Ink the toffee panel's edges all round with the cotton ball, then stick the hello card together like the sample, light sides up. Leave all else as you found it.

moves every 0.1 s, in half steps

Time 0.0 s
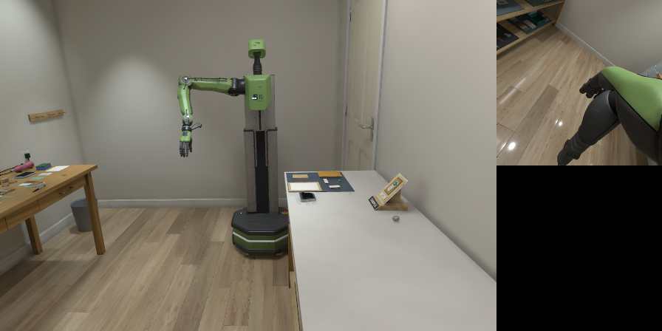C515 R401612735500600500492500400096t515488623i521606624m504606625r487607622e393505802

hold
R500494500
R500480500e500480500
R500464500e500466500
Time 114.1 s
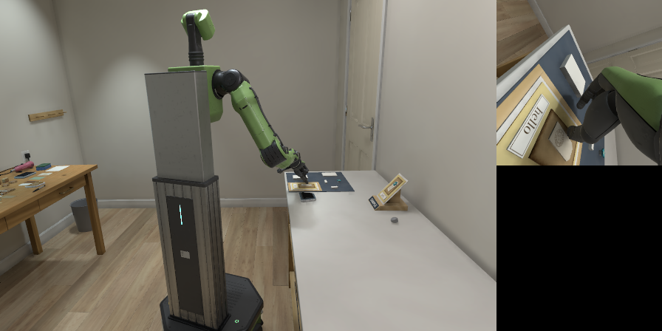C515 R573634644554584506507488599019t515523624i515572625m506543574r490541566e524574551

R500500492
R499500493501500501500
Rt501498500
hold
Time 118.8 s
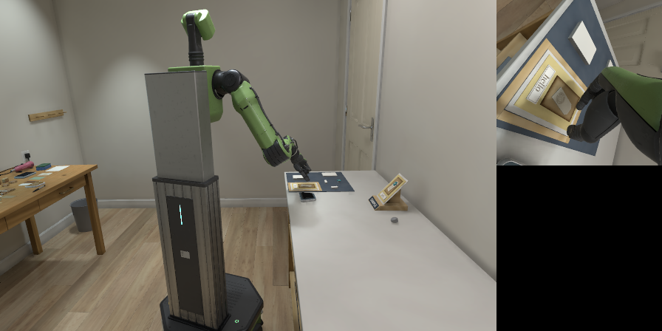C515 R573626628548579461532525591016t516525624i515569625m506543573r490541565e527574554

R583492530503496486500t500502500i500497500m500501500r500499500
R597504533504496487500m500500499r500500499
R599504535506498486500t500500501i500501500m500500501r500500501
R597502533509498489500t500499500
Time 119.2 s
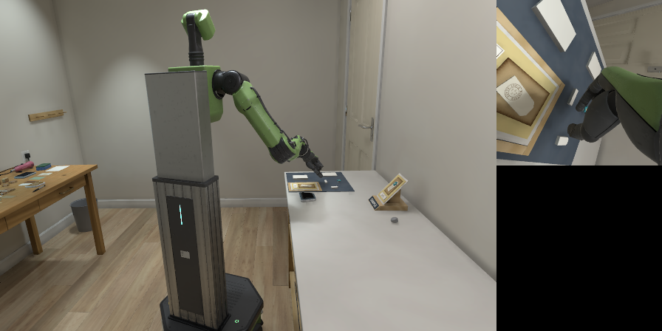C515 R593626636556575465532519593014t515526624i515567626m506543573r490540565e534573562

R596502532510498487500
R590502529510500490500
R583502527511502492500
R562500520509502494500
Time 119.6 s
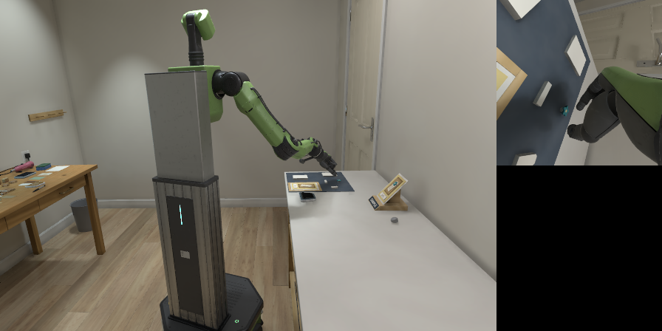C515 R612626643561573470534510594016t515525624i515569626m506543574r490540566e539572573

R538500513504500496500
R517498506503500497500
hold
R501498499
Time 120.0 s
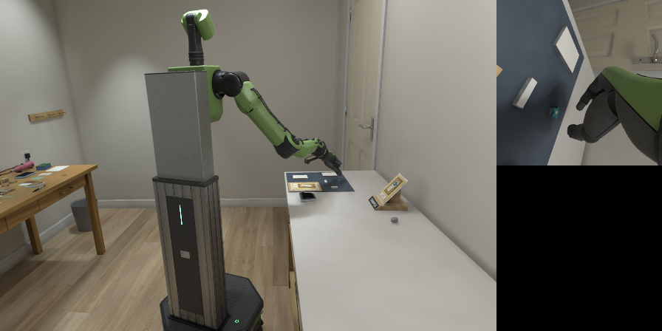C515 R618626645563573471534507594016t515525624i515569626m506543574r490540566e540572577

hold
R500502500
R500510500506500500500
R499520499510498501500
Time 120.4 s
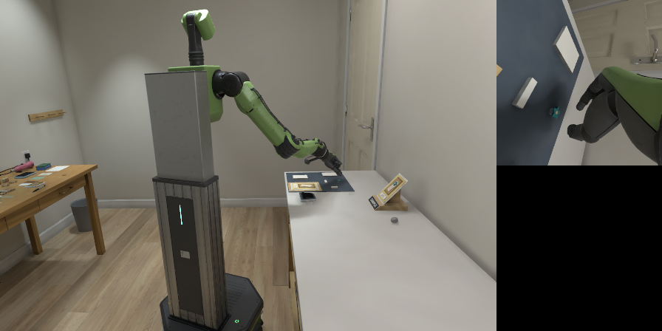C515 R618627645563573473534506594016t515525624i515569626m506543574r490540566e540572576

R499530496513498501500
R500536497514498503500
R500534500511500503500
R500526500506500503500
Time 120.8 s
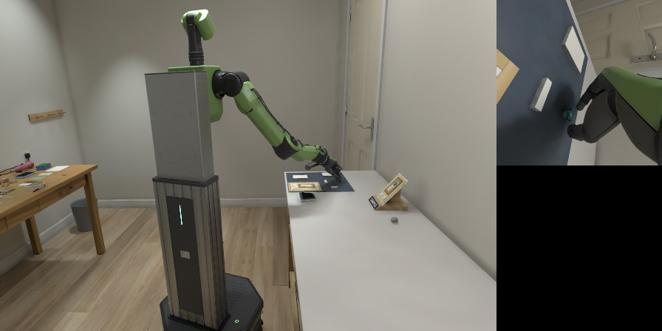C515 R618635645561577480533498594016t515525624i515569626m506543574r490540566e539573576

R500514500
hold
hold
Rt500504500i500495500
Rt500505500i500494500
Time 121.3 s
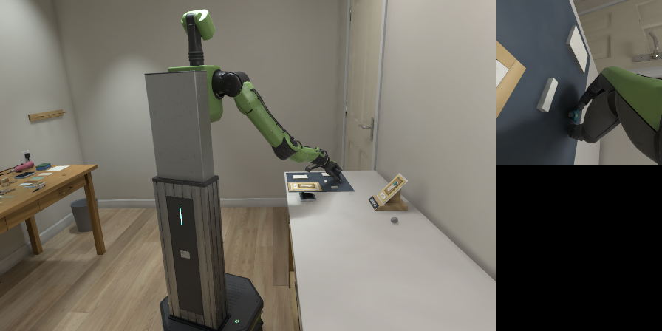C515 R618636644561577481533497594016t515525624i515569626m506543574r490540566e538574577

Ri500494500
Rt500504500i501494500
Rt500503500i501494500
Rt500503500i501494500
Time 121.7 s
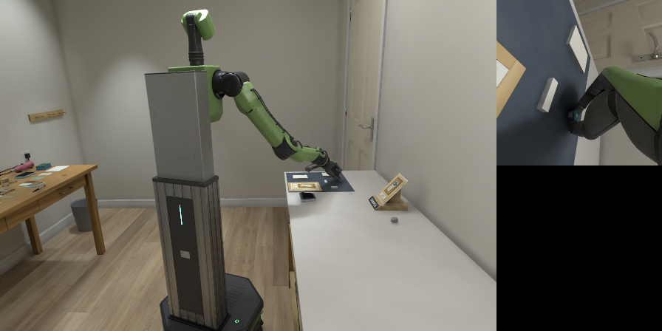C515 R618636645561577481533497594005t515531624i516560626m506543574r490540566e538574577

Rt500504500i500498499
Rt500501500i500496499
Rt500502499i500495498m500500498r500501498
Rm500500497
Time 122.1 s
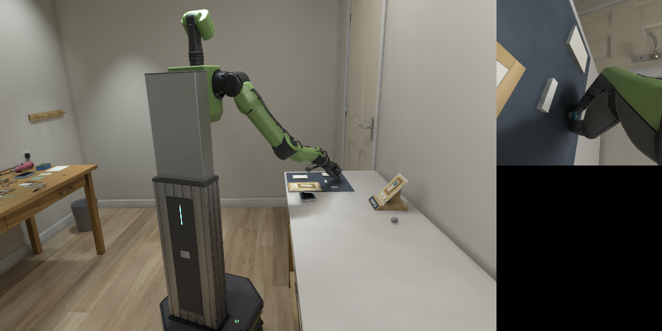C515 R618636645561577481533497594004t515531624i516558626m506543573r490540565e538574577

R500498500r500500497
R500496500i500497499m500500498r500500498
hold
R500496500
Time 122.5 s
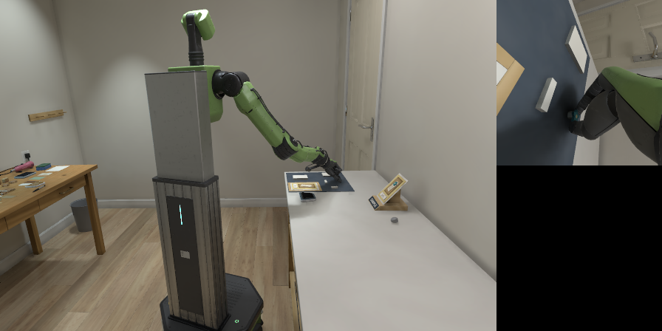C515 R618636644561577481533497594005t515531624i516557625m507544571r490541563e539574577

hold
R499498501
R499496501
R500484500500500497500
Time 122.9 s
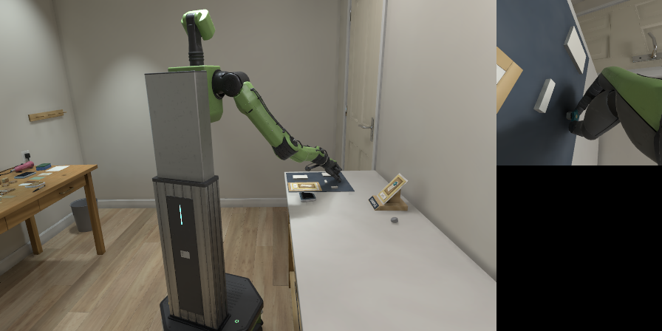C515 R618635645561577481533497594005t515531624i516557625m507544571r490541563e539573577

R499470499
R489454497500504500500
R476446493501508501500
R459462487506514509500
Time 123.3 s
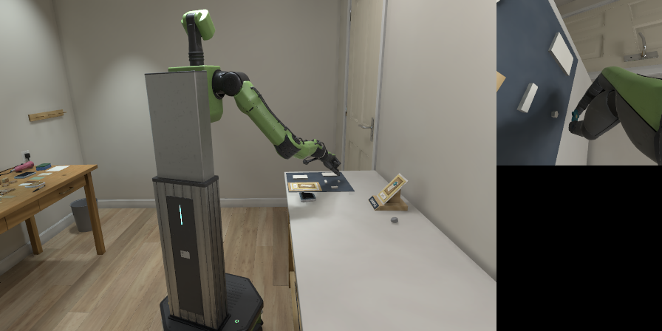C515 R614625643560577479537496593005t515531624i516557625m507544571r490541563e540571571

R442488481510520516500
R439500478510524518500
R439502478510526518500
R438504480510526518500
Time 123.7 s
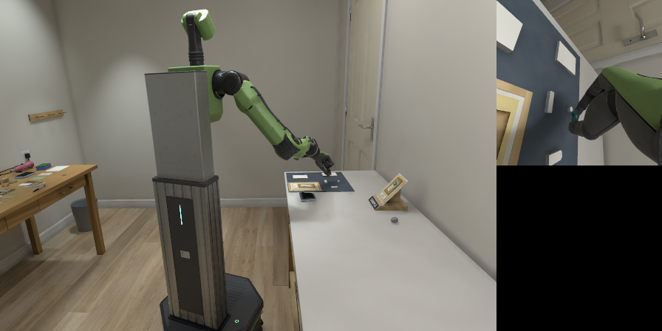C515 R602625639547585476552496586005t515531624i516557625m507544571r490541563e539570563

R438504480511526517500
R441504480511526517500
R442504481510526516500
R442504481510528516500
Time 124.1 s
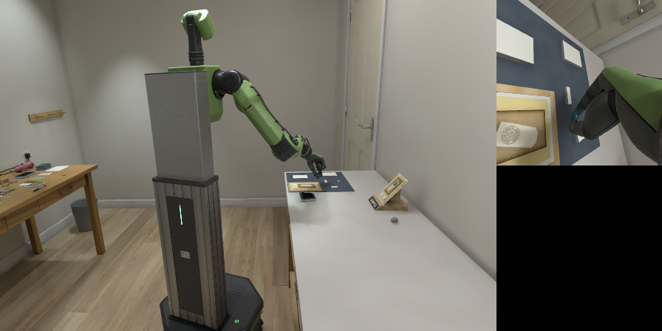C515 R587626634529593476570497572005t515531624i516557625m507543571r490541563e536570558

R445506481510528516500
R452512483510524513500
R462518487508518511500
R475526491507510510500
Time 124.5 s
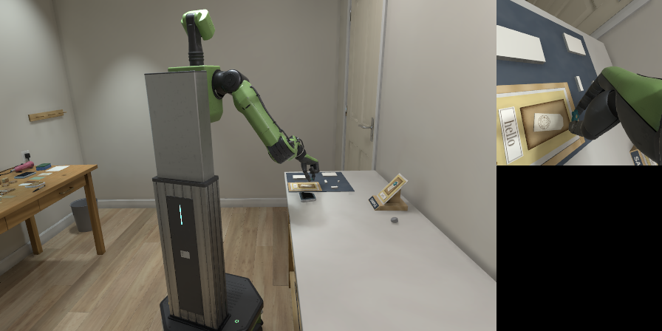C515 R577629630516597479581500559005t515531624i516557625m507543571r490541563e532571554

R489526497506504506500
R499518499
hold
hold
hold
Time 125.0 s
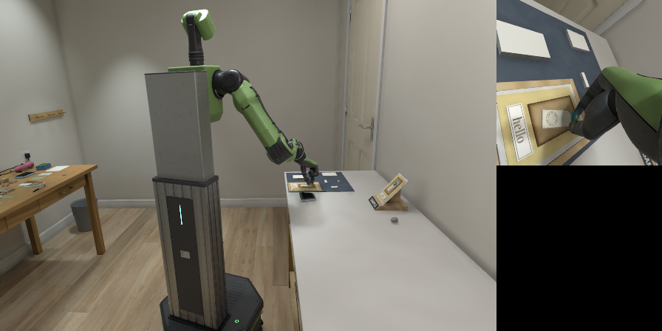C515 R577632630514597481581500558005t515531624i516557625m507543571r490541563e530572554

R499504501501500501500
R500510503
R501514501501500501500
R503514500501500501500
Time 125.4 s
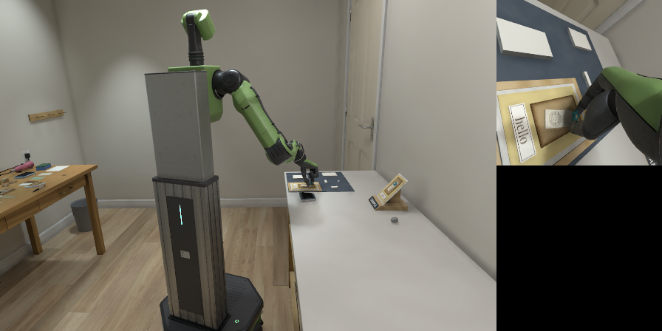C515 R577634630513597482581500558005t515531624i516557625m507543571r490541563e529573554

R501508501
Ri500498500
Rt500501500i500499500
Rt500499500i500501500
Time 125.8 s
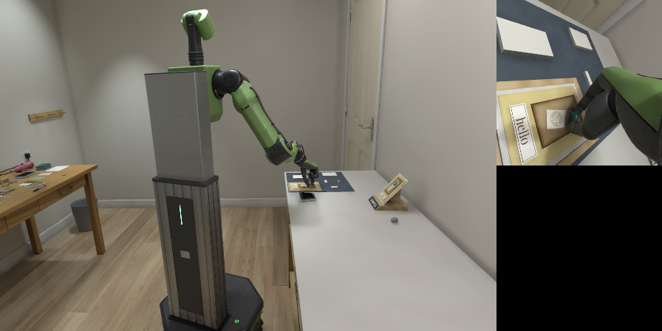C515 R577635630513598482581500558005t515530624i516557626m507543571r490541563e529573555

Rt500498500i500503500
Rt500497500i499504500
Rt500496500i499506500
Rt500495500i499510500m500500502r500500502
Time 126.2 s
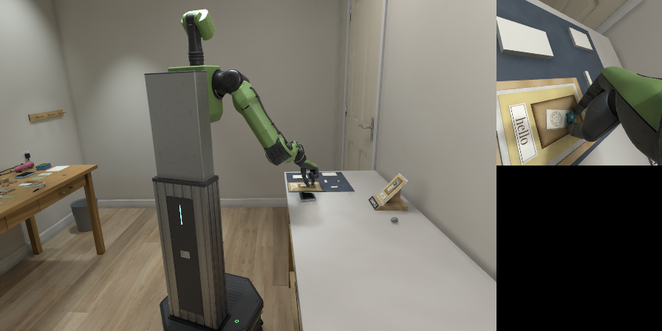C515 R577635630513598482581500558011t515527624i515561625m507543571r490541563e529573555

Ri499510500
Ri499509500m500500502r500500502
Rm500500502r500500502
Rt500501500i500501500
Rt501504500i501498500m499500500r500499500
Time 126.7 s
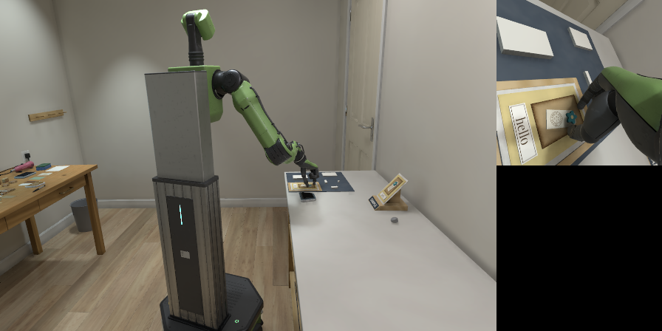C515 R577635630513598482581500558018t515524624i515571625m507543574r490541566e529573555

Ri501497500m500500498r500500498
Rm500500497r500500497
R500498500i500498500
R500486500499500499500t500502500i500498500m500500498
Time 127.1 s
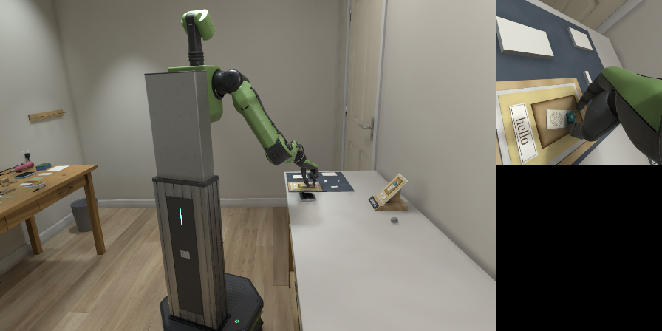C515 R577635630513598482581500558013t515528624i516568625m506543571r490540563e529573555

R500474500494500497500
R496472501490500499500t500498500m500500502r500500503
R493474501484500498500
R487482501477498503500
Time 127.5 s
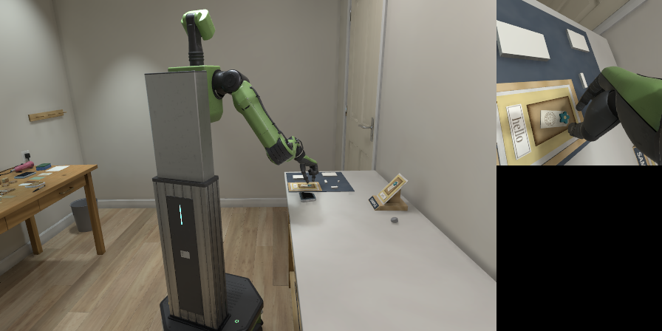C515 R576630630514596477581502558012t515528624i516567625m507543572r490540565e530573556

R484492501470498507500m500500502
R484496501470498510500i499500500
R486496500474498511500
R490498499480498508500
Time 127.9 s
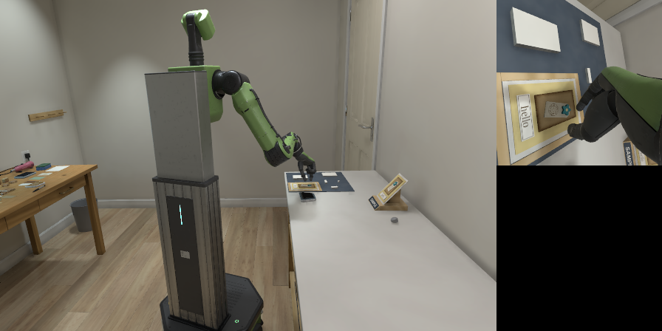C515 R573628629509590458580519557014t515526624i515567625m507543574r490540566e528578565

R493498499489498506500
R496498499494498503500
hold
hold
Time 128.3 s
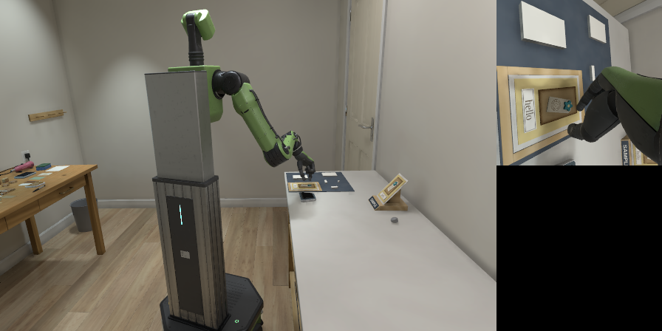C515 R572627629507587451578526557014t515526624i515567625m507543574r490540566e528579568

hold
R500508500501502501500
R500518500
R500522500501500501500
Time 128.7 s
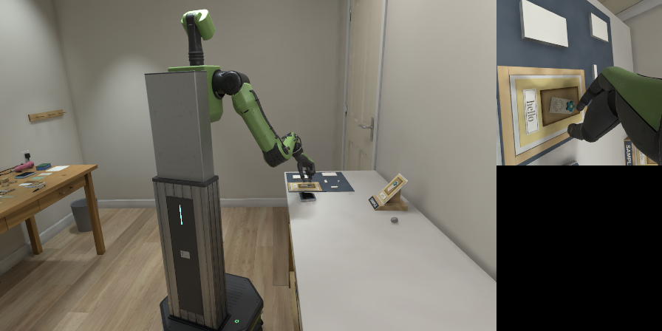C515 R572630629506587451578526556014t515526624i515567625m507543574r490540566e527579568

R500520500503500500500
R500518500503500500500
R500516500501502501500
R499510501
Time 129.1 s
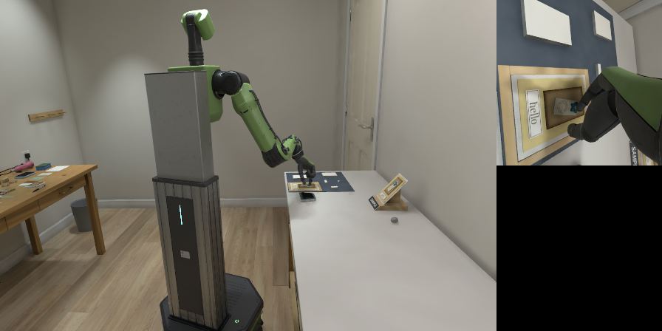C515 R572633629505588453579526556013t515526624i515566625m507543574r490540566e527579568

Ri500501501
hold
R497506500i500502501
R496494499
R496478499496498499500t500496500i501507501
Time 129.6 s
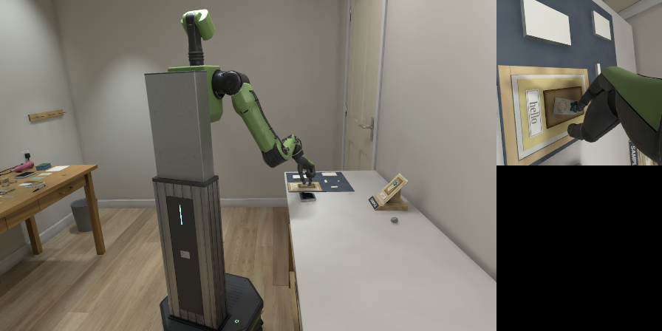C515 R572632629505588452579526556014t515526624i515568626m507543574r490540566e527579568

R497452497493492496500t500488500i500514500
R496432493492486491500t500483500i500517499
R493434484492480489500
R490446476492474489500i500506500
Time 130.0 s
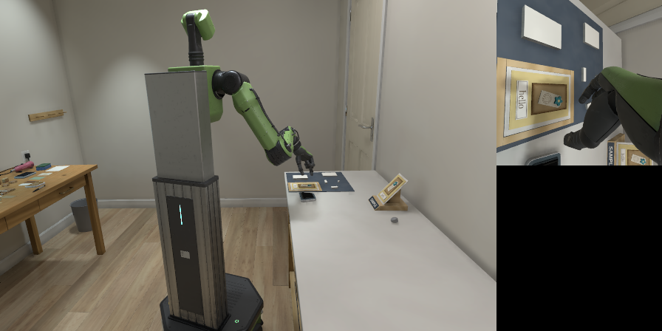C515 R571618626517584449573524564039t515510624i515585625m507543574r490540566e530576564

R492456474490472490500t500497500
R493460476490474490500
R494472483492482494500
R496484490493488496500
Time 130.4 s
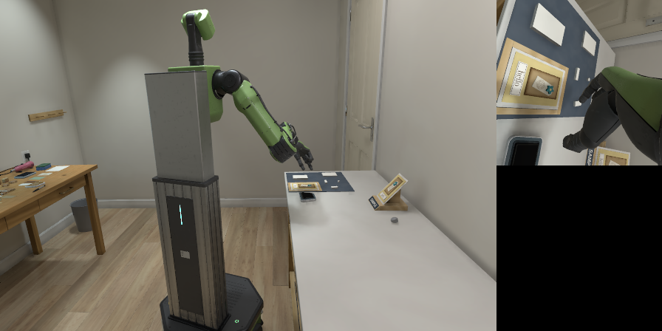C515 R570611622531580448563524574042t515508624i515586626m507543574r490540566e533571556

R497492497
hold
R500500500500500500500
R500500500
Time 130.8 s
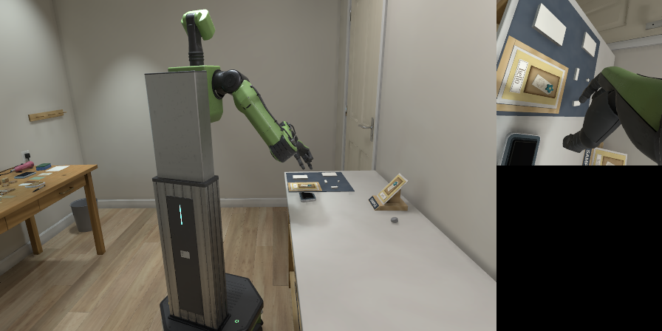C515 R570610621533579448561524575042t515508624i515586626m507543574r490540566e534570555

hold
hold
hold
hold
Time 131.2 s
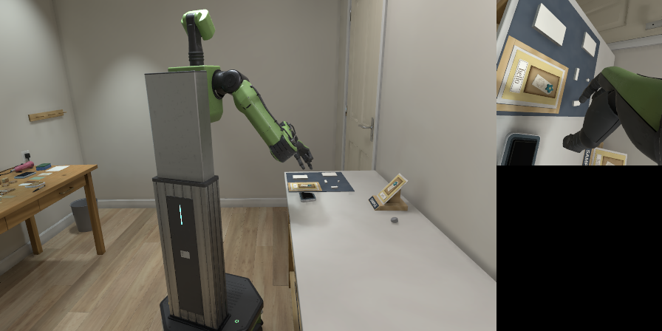C515 R570610621533579448561524575042t515508624i515586626m507543574r490540566e534570555

done
